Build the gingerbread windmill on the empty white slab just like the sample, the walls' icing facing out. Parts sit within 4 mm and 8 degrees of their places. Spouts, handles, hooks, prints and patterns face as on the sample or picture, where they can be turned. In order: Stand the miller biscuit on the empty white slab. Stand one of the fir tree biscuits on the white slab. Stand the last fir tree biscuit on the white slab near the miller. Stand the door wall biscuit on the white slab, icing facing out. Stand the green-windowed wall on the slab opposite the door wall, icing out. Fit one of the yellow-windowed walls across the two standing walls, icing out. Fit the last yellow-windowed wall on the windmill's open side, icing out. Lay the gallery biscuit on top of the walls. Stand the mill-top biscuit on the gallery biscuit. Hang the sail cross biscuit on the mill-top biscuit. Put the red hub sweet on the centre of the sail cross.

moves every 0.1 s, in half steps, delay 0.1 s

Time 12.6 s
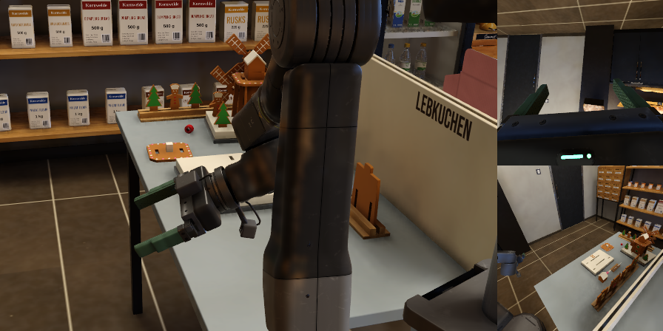C524 R460636483411545495514516402110e522539423

B539548472
B536546473
B533543475
B530539477
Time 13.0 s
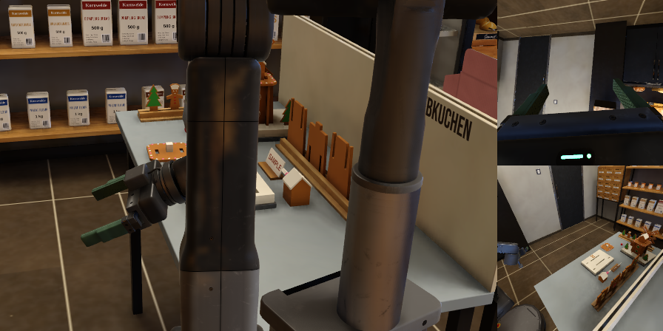C524 R441636489411545503505516401110e497539425

B528535479
B525531482
B521527484
B517523487
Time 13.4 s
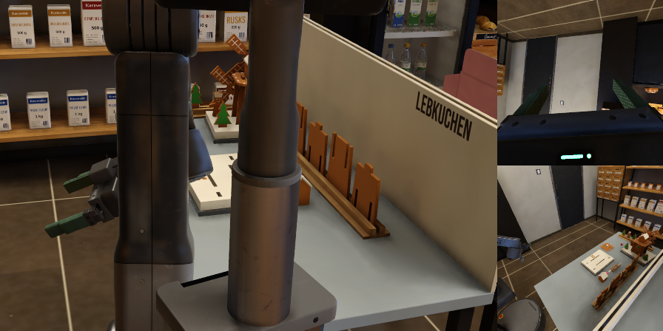C524 R427636495411545508499516401110e478539427

B514518489
B511513492
B507508495
B503504498
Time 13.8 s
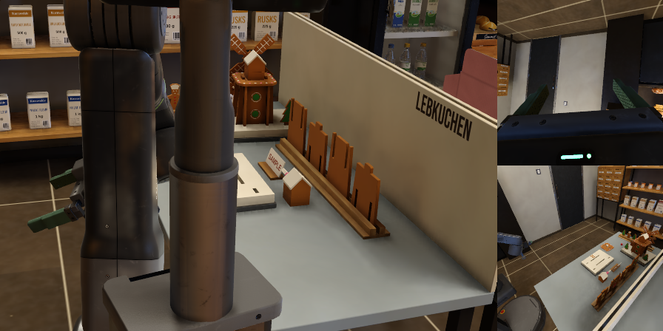C524 R421636498411545511496516401110e468539429

B501502498
B503504495
B507508491
B511511487
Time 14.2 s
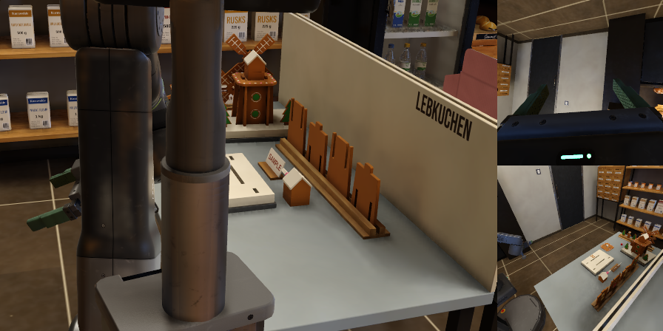C524 R420636499411545512494516401110e466539430

B514514482
B517517478
B520519475
B523522471
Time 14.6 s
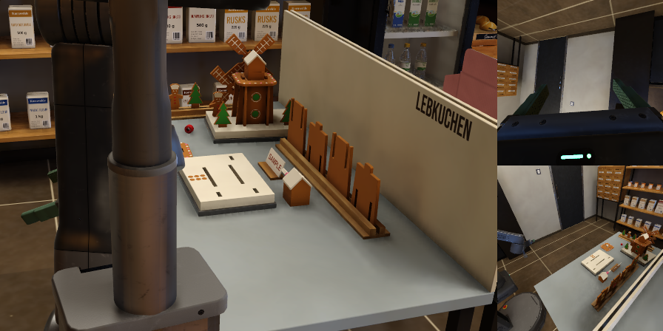C524 R417636505412545517489516402110e460539432

B526525467
B528528464
B531530461
B534532457
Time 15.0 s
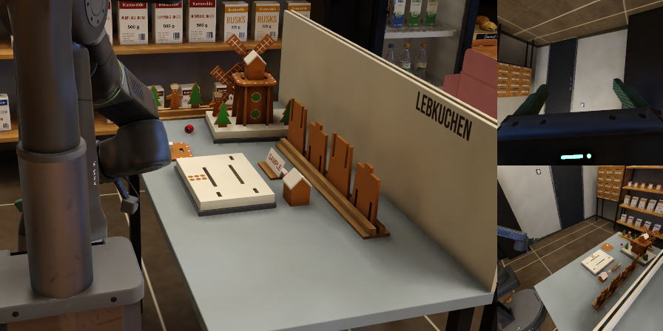C524 R413636516414545526479516404110e449539439

B537535454
B539537451
B541539449
B543540446
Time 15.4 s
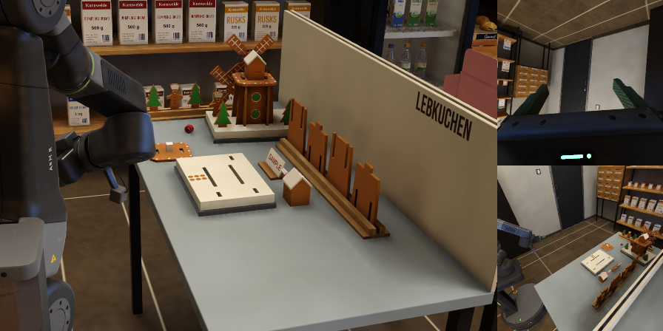C524 R408636534420545540463516408110e429539453

B545542444
B547544441
B549545440
B551546438
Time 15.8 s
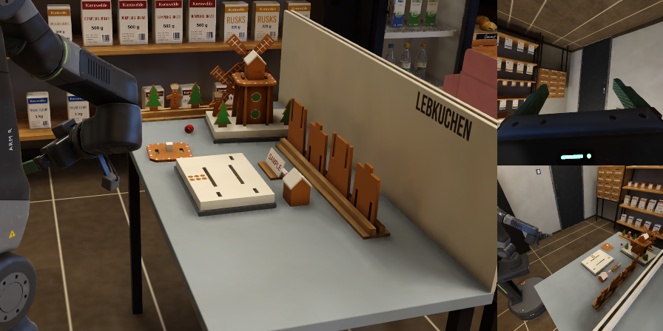C524 R407636551427545552449516415110e417539466

B552547436
B552548435
B553549435
B554549434
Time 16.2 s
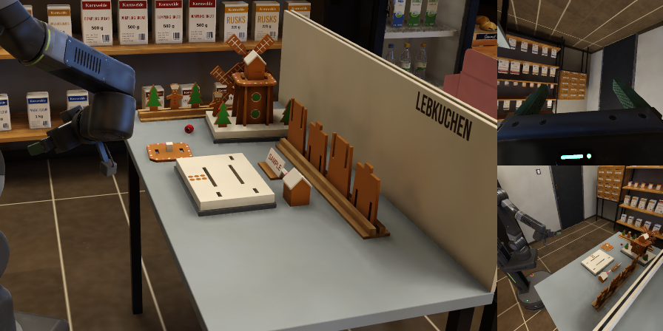C524 R409636576441545567432516429110e399539494

B554550433
B554550432
B555550432
B555549433
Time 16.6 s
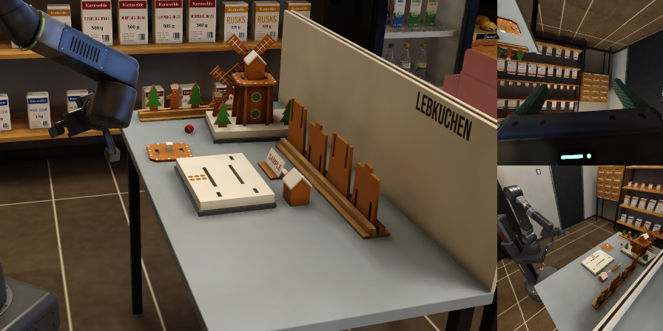C524 R416636599456545578418516444110e389539520

B554549434
B553549434
B552548435
B552547437
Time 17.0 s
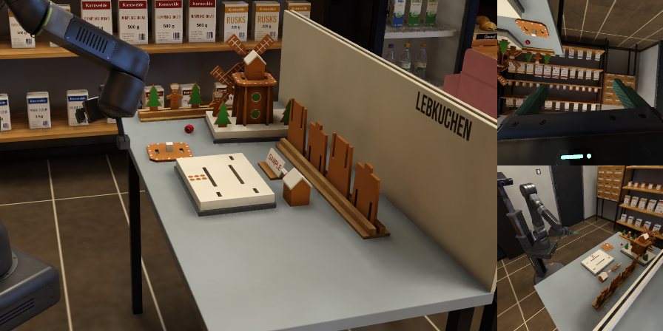C524 R428636619473545585409516462110e385539547

B551546438
B549545439
B547544441
B545542444
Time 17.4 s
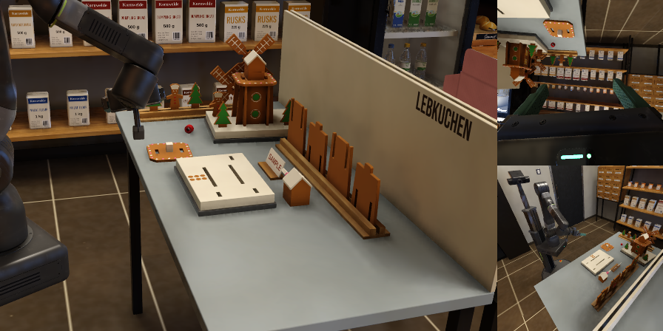C524 R440636633487545588404516478110e386539567

B543541446
B541539448
B539537451
B537534454
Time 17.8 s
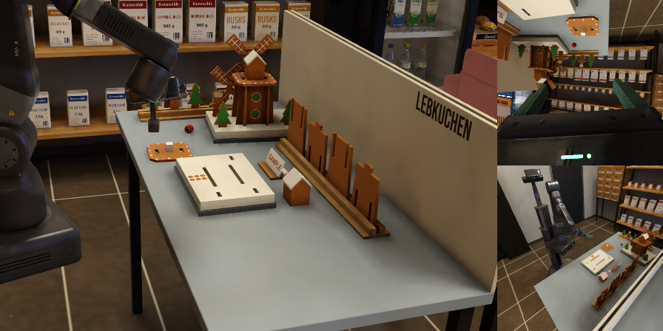C524 R454636645502545589401516494110e390539589

B534532457
B531530460
B528528464
B526526468
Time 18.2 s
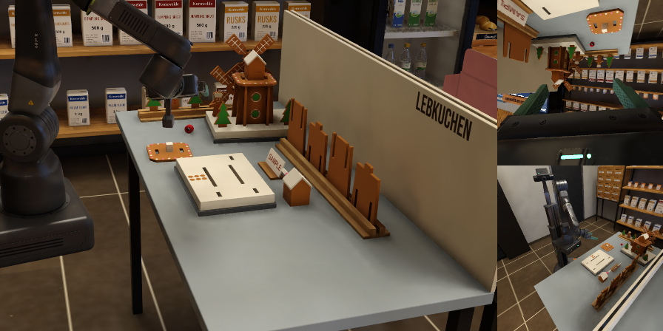C524 R467636653513545588402516507110e396539606

B523523471
B520519474
B517516478
B514514483
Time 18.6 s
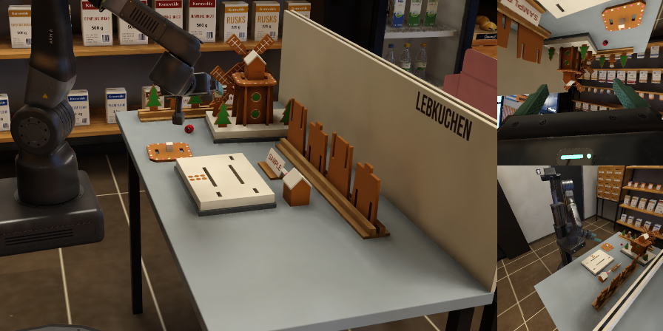C524 R476636657521545587402516515110e401539617

B510511487
B507508490
B504504494
hold
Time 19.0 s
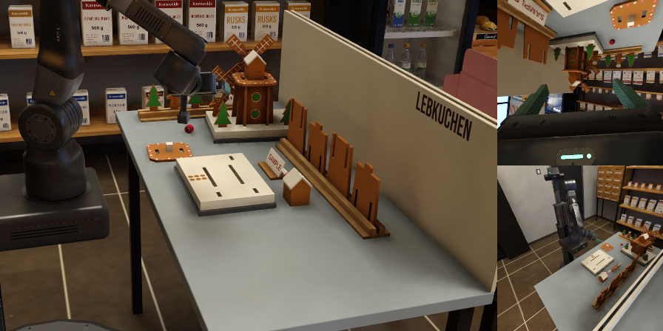C524 R480636659524545586403516519110e404539622

hold
hold
hold
R493504519500498500496
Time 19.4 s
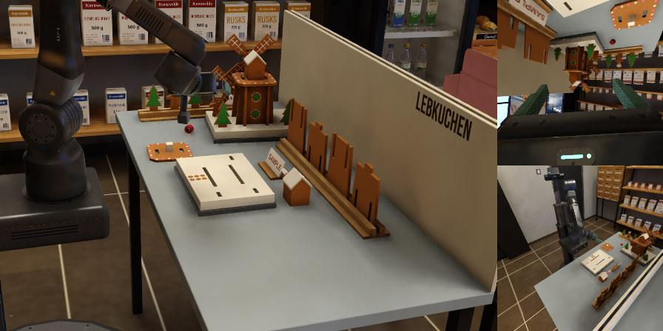C524 R480636658524545586403516519110e404539623

R486508538498496501500
R479512556491490502500
R473514569485482502496
R471516571481476503500
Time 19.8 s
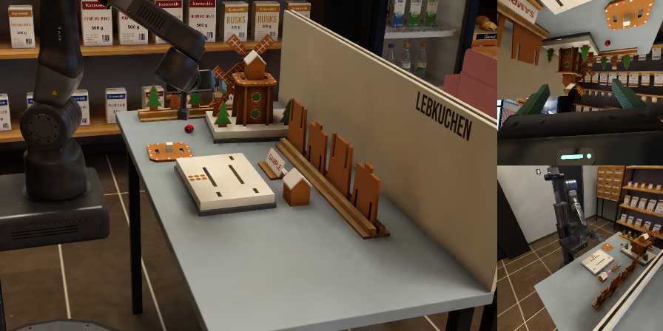C524 R476639670517550585402516510102e403539625

R473516563479472503496
R474516559477470502500
R474516557477470502496
R474514557477470500500
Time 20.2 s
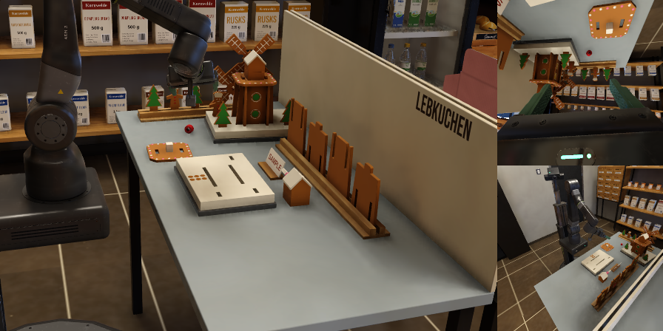C524 R470642682500563578402514489094e403539628

R475514555476472496496
R475516555477472494500
R475514553479470494496
R477514554479470494500
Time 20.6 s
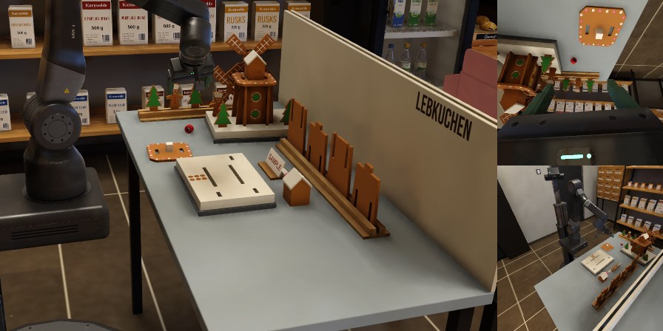C524 R465646695486576563407512465086e406540632

R479514554479470492496
R479514554480470490500
R480512553480472488496
R478512552480472488500
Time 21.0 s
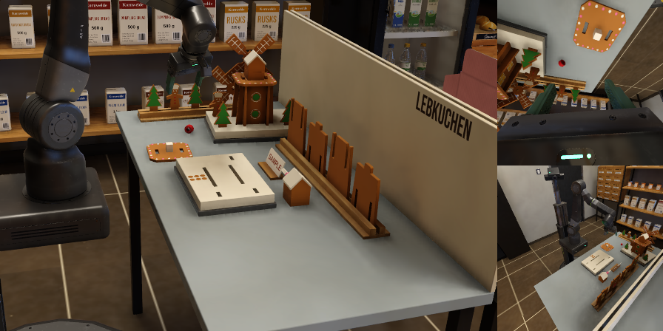C524 R461649707478586546419510442078e409541640

R480514551483470487496
R482514551483470485500
R482512553483470485496
R482510553484470483500
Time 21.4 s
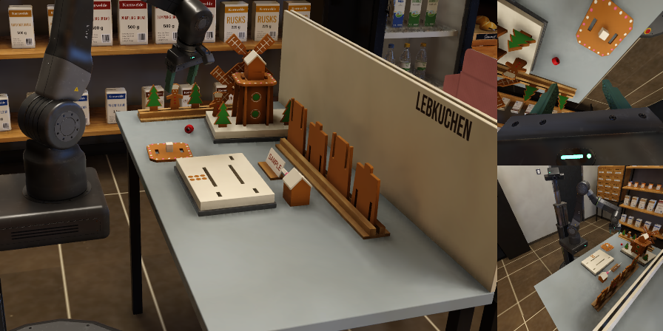C524 R457652719479594528435508424070e411543650

R484512552486470484496
R484512552488472482500
R485510554489472480496
R483510554489470480500
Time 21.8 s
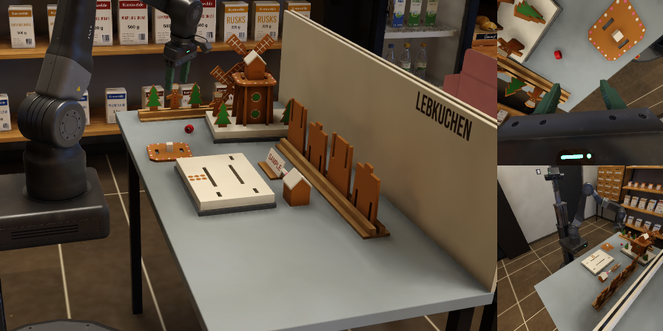C524 R453655731488598513455506411062e411547661

R486512552491470481496
R486510552493470479500
R485508554493470479496
R485508554493470479500
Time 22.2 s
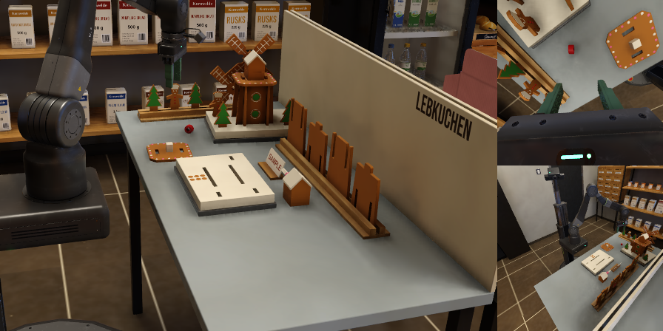C524 R450657743501600504478504403054e408551672

R487510555496470478496
R487510555498470477500
R487508555500470477496
R487508557499470479500
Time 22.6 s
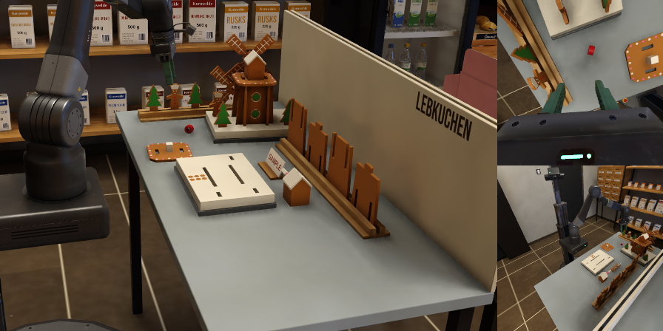C524 R447660756517598502501502400046e405555681

R486508558502470478496
R484510566504470478500
R480510573503472480496
R481514570502482486500
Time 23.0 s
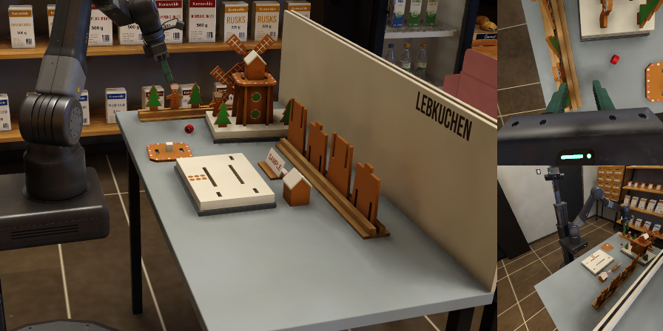C524 R444662771532594508524500403038e400560689

R487516557502490494496
R496516530
R504514509502500501495
R504506499
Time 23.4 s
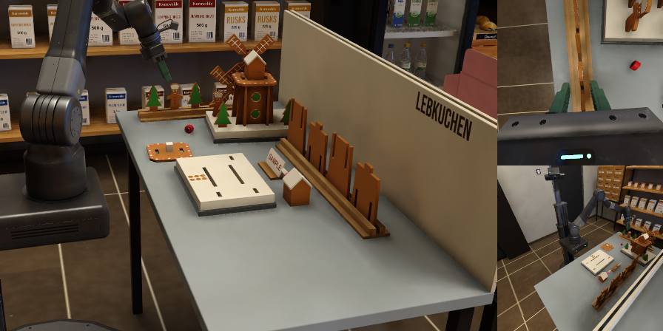C524 R442666781535593511531499405029e398566697

hold
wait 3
R499498496
hold
hold
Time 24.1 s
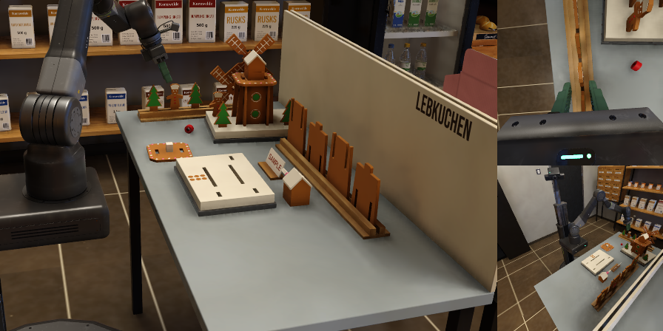C524 R442666781535593511531500405029e399567697

hold
R504512499501500498497
R510528501
R516542502500498500500
R520550503500498500497
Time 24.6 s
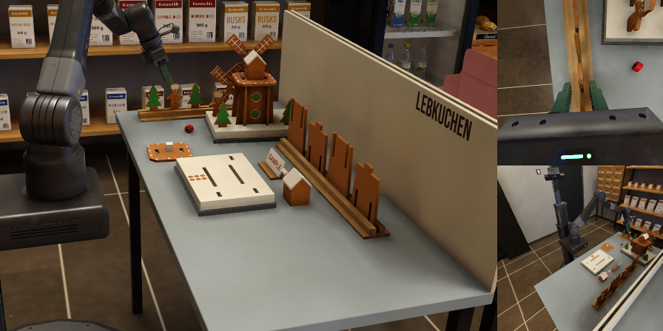C524 R443669781536593511531500405026e399568699

R520548503
R516540502500500500497
R512528501
R508518500502500501497
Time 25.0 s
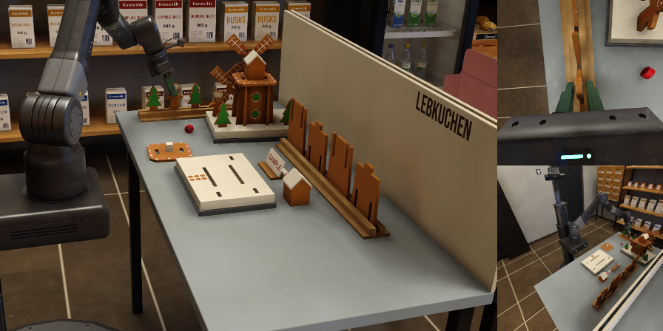C524 R448681782536593511531499405020e402574704

R502508499
R501500498500500500497
R498498499
R499498498500500500497
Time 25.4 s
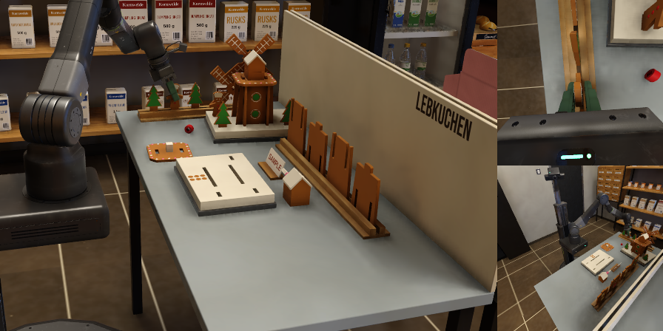C524 R449683782536593512531500405014e403575705

hold
R501498498500500500497
hold
hold
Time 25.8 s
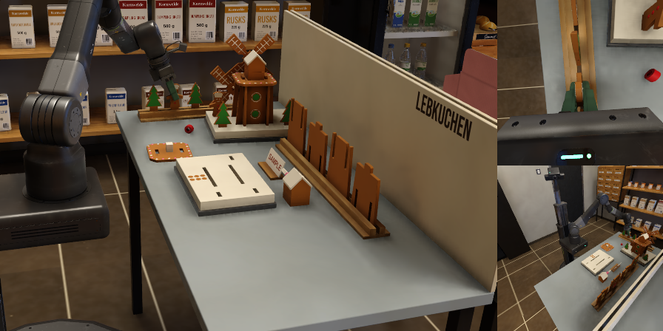C524 R449683782536593512531500405008e403575705

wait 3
R499484498
R499470496
R502458486
R508456471500502500500
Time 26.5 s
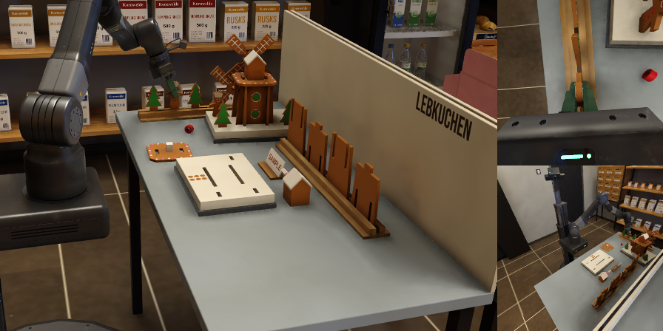C524 R449679782536593512531500405008e402572702

R515462444500508500500
R522474417500514500500
R528482402500522500500
R530488396500528500500
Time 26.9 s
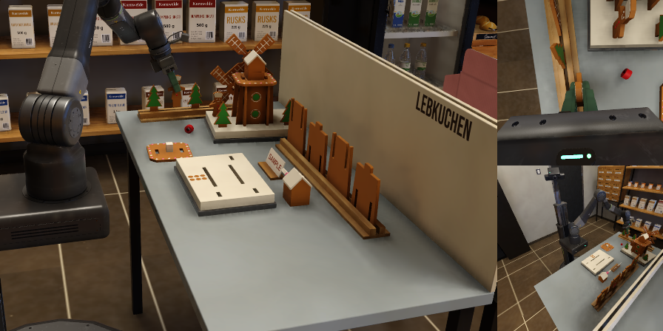C524 R452672771536593510526500403008e403565695

R528492396500530500500
R526492395500532500500
R529494394500532500500
R529494394498532499500
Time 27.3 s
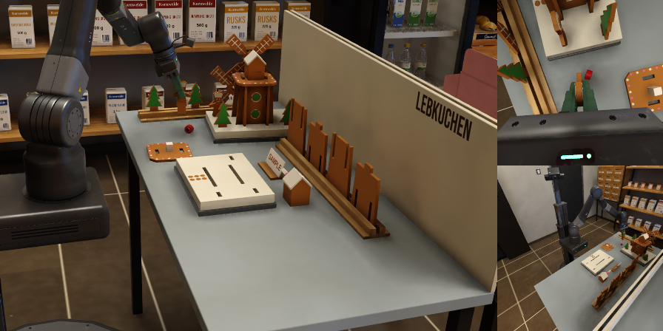C524 R459670745537593501501501400008e406555681

R528496396498532499500
R528496396500534500500
R526496395500532500500
R526494395498532499500
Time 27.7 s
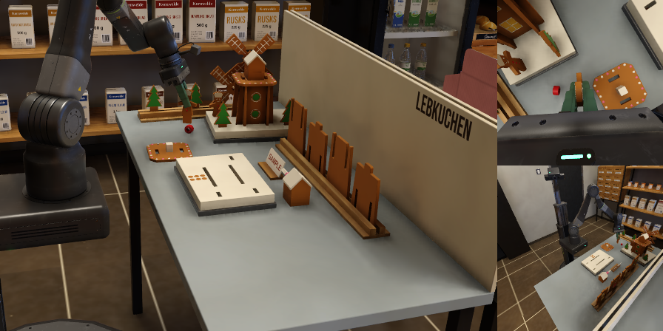C524 R464670725536593492479500402008e408551673

R526496395498532499500
R528496396500532500500
R528496396500532500500
R526496395500532500500
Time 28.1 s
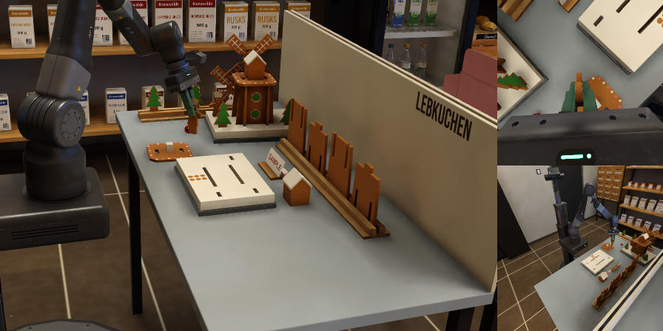C524 R471669699533593483453500412008e411547661

R526496395498532499500
R526494395498532499500
R526496395498532499500
R526496395501532498500
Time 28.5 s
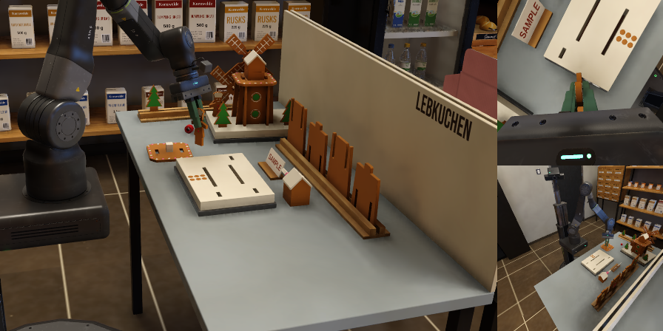C524 R477668676527593475433500426008e414544652

R526496397501534498500
R526494397498532499500
R526496397498532499500
R526496397500532500500
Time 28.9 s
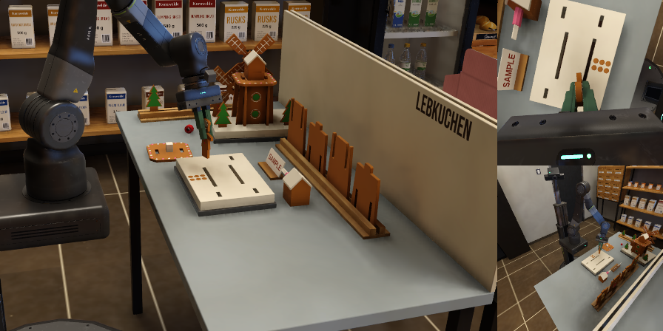C524 R482667656521593470418500443008e416544647

R528496398500530500500
R527496400498528499500
R525496407498520499500
R522498419498512499500
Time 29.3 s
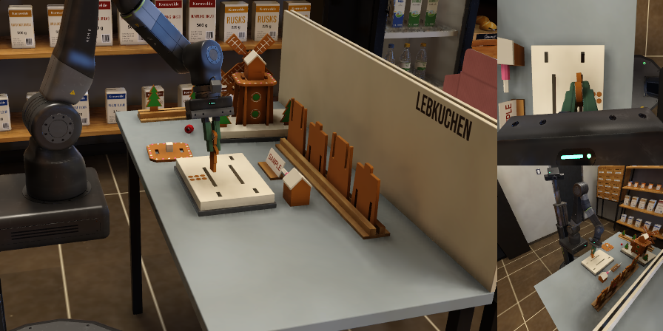C524 R487667633514593466407500463008e421544640

R516502440498506499500
R512508462
R507510483
R501512496
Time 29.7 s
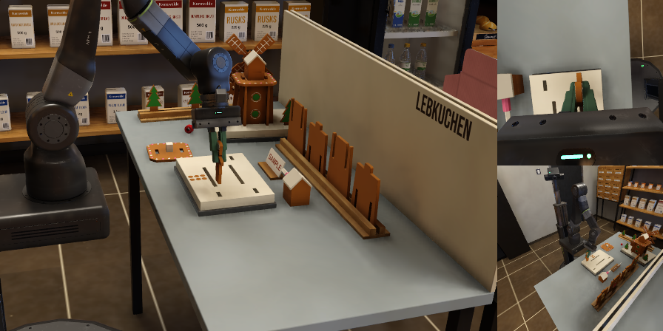C524 R491668619511593465405500469008e424544636

hold
hold
hold
hold
hold
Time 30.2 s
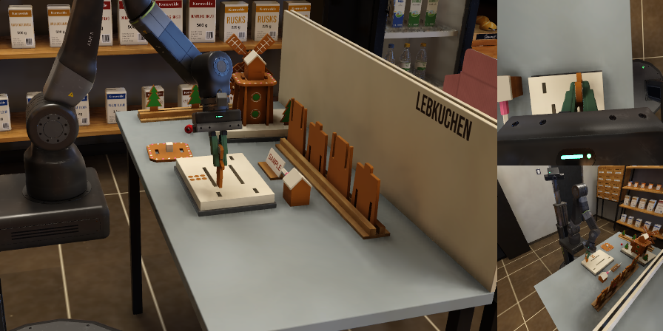C524 R491669619512593464405500469008e426545636

R498500501
hold
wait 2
R500504500504502501500
R501510498510502503500
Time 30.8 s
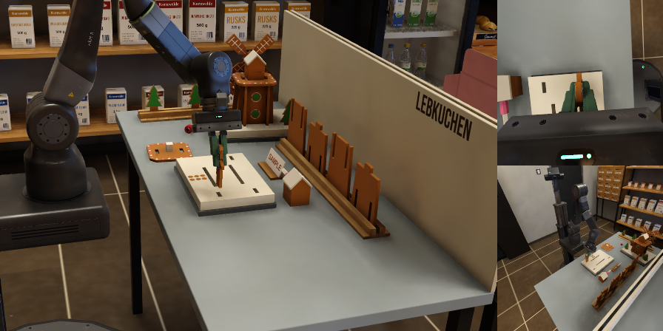C524 R491670619511593465405500469008e426545636

R501516496512500503500
R502518494512500503500
R501514496512500503500
R501510498508500502500
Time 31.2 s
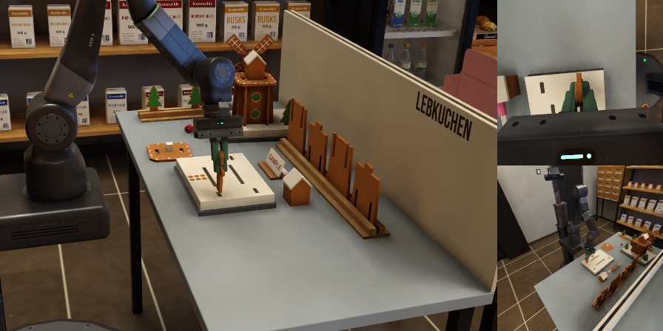C524 R492673618509596473405500469008e429546635

R499508498504500501500
R498508499
R499504498
R499502496498500499500
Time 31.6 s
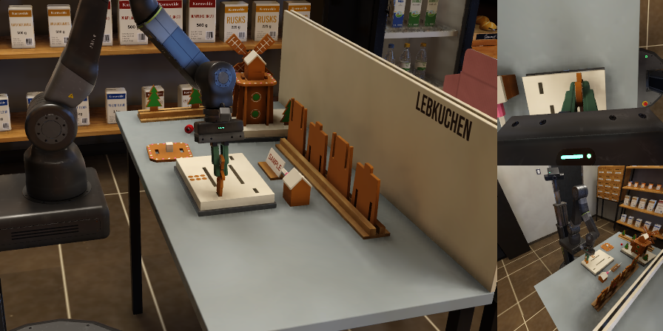C524 R492675618508597475405500469008e431546634

R498502499492500498500
R498504508487500494500
R497504510485500494500
R496502507486500496500
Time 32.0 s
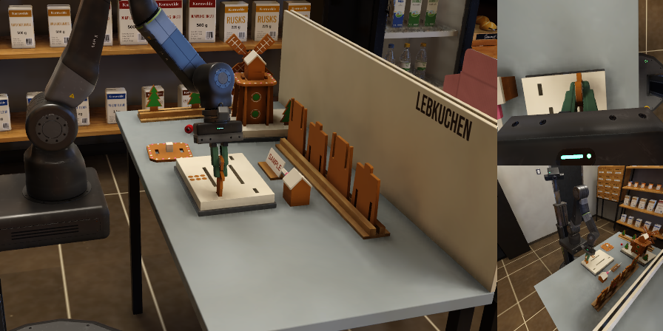C524 R492676618510594469405500469008e431547636

R499500504492500498500
R499500502
hold
hold
R498510499
